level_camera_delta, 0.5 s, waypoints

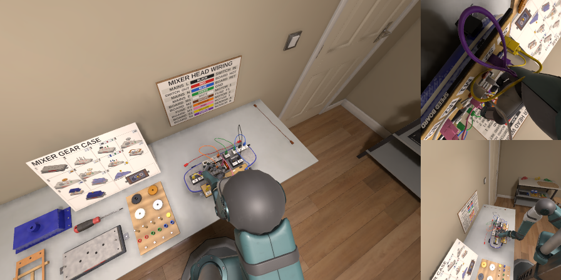R 33 736 321, 39 32 86, -92 19 35, 10, tips 17 30 107, 17 66 108, 6 44 76. Base. Head 82 58. Camera 855, 0 85 53, 100 0 0

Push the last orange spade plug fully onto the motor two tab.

R497462492500499501499t500500500i500498500m500501499 B500500500
